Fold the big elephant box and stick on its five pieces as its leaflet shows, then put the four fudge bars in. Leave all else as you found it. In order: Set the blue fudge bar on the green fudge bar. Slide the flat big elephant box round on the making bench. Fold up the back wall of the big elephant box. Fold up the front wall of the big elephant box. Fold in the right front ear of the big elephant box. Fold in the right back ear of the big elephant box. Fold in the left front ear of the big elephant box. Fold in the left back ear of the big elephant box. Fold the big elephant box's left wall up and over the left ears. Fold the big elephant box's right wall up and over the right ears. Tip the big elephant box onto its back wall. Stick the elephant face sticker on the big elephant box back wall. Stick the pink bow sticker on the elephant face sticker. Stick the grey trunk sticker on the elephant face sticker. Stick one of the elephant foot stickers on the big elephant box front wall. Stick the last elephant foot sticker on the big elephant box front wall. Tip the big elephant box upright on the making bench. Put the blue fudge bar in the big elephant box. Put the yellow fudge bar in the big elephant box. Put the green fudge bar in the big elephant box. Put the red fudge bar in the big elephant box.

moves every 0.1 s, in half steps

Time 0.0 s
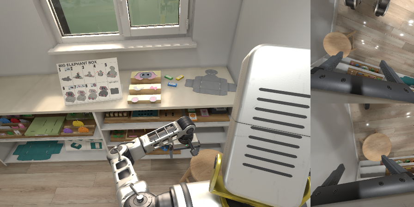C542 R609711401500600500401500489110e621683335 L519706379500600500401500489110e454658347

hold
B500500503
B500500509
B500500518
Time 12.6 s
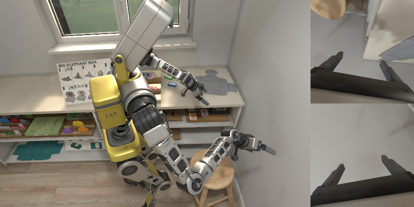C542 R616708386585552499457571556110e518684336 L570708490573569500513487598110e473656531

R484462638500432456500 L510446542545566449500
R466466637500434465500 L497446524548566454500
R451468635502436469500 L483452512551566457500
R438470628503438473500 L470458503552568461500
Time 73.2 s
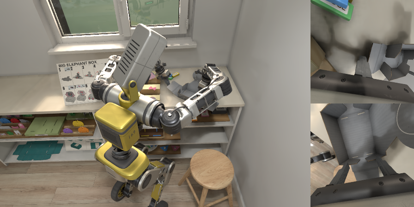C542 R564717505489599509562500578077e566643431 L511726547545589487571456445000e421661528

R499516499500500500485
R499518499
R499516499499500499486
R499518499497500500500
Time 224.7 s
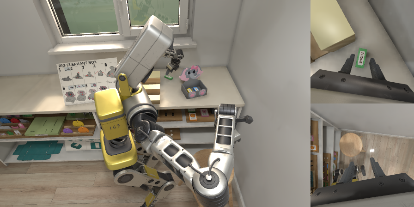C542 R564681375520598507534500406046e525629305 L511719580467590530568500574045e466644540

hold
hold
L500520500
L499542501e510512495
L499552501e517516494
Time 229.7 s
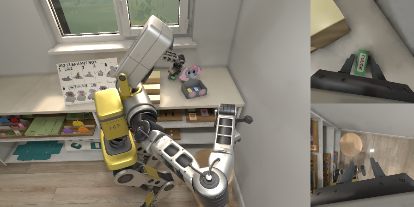C542 R564681375520598507534500406046e525629305 L516730581470590532573500568045e472649538

hold
hold
L500500500500500500496
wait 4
L506468500500502500500
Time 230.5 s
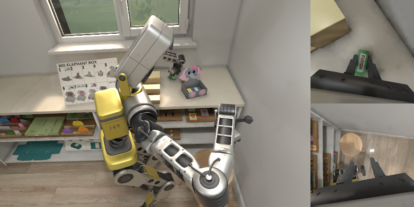C542 R564681375520598507534500406046e525629305 L516729580469590532573501569029e472650538

L513432498500504500500
Re500500500 L524408495499506499500e494454503
L532400492500510500500
L542398484500512500500
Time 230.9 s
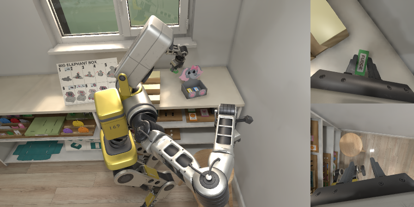C542 R564681375520598507534500406046e525629305 L521710579472590533577500564029e471641539

L549402477500512500500
L551406468500512500500
L554412460500514500500
L556420448500514500500
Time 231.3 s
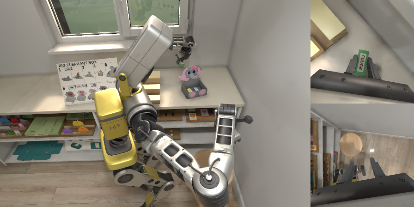C542 R564681375520598507534500406046e525629305 L533690572476590536583500556029e475633536

L559428440500514500500
L558438428500516500500
L558450420500516500500
L556468413500516500500e540476469
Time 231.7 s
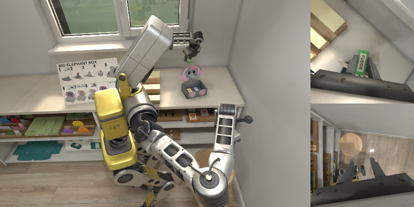C542 R564681375520598507534500406046e525629305 L545678556480590538589500547029e483627531

L553486407500514500500e541482467
L550512407500514500500
L548536413500514500500
L541568435500514500500
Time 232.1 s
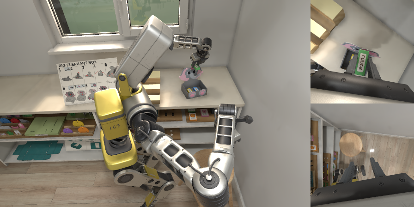C542 R564681375520598507534500406046e525629305 L556682537484590541593500537029e492626524

L532590459500514500500
L521606486500512500500
L514608502500510500500
L506598508500510500500
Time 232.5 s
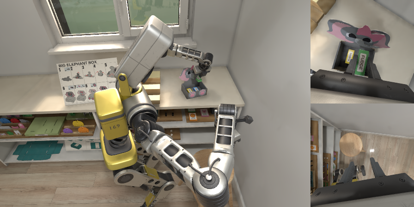C542 R564681376520598507534500406046e525629305 L560704534487590542596500529029e497636522

L503580506
L502546504499504499500
L501516501
hold
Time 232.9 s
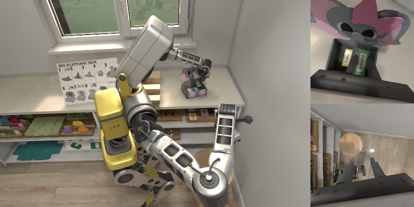C542 R564681375520598507534500406046e525629305 L560712535489590542596500526029e498642521

hold
hold
L500516500
L499534499
L499548499
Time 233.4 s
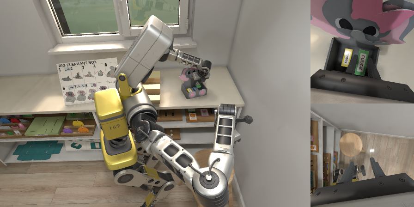C542 R564681375520598507534500406046e525629305 L560716535488590542596500526029e498644521

L500550500
L500542500
L500530500
L501516499
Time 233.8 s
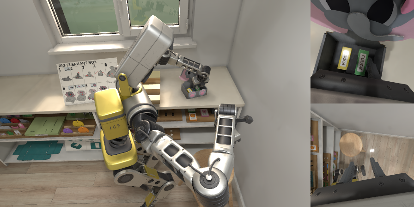C542 R564681375520598507534500406046e525629305 L560724535488590542596500526029e500649520

L500506500500500500510
L500500500
hold
hold
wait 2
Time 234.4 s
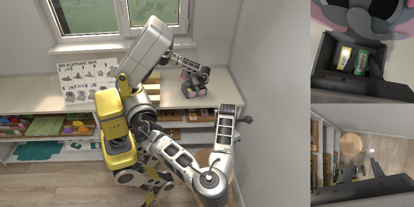C542 R564681375520598507534500406046e525629305 L560725535488590542596500526039e500649519

L500472500501500499503
L500444500
L500416500500500500500e490450510
L497404500500500503500e489446509
